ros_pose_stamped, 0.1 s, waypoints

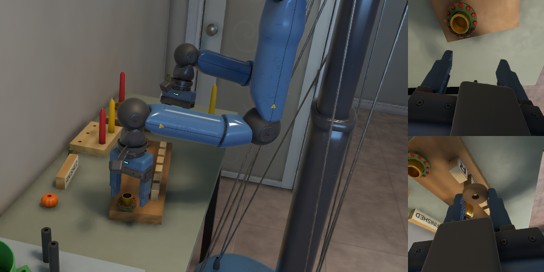R 338 9 136, 4 27 -96, -99 15 0, 38. L 361 347 103, 0 0 -100, -97 23 0, 71. Base. Camera 61 1308 803, 12 -88 -46, -98 -19 11
right_pose: {position: {x: 0.3384, y: 0.0086, z: 0.1358}, orientation: {x: -0.646, y: 0.751, z: 0.088, w: 0.104}}
right_gripper: {position: 0.0376}
left_pose: {position: {x: 0.3607, y: 0.3471, z: 0.1025}, orientation: {x: -0.621, y: 0.783, z: 0.001, w: 0.003}}
left_gripper: {position: 0.0710}
base: {forward: 0.0000, left: 0.0000, turn_left: 0.000}

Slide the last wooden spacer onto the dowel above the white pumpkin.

right_pose: {position: {x: 0.3799, y: 0.0575, z: 0.1758}, orientation: {x: -0.650, y: 0.746, z: 0.094, w: 0.106}}
right_gripper: {position: 0.0278}
left_pose: {position: {x: 0.3602, y: 0.3477, z: 0.1034}, orientation: {x: -0.616, y: 0.788, z: 0.002, w: 0.000}}
base: {forward: 0.0001, left: 0.0001, turn_left: 0.000}
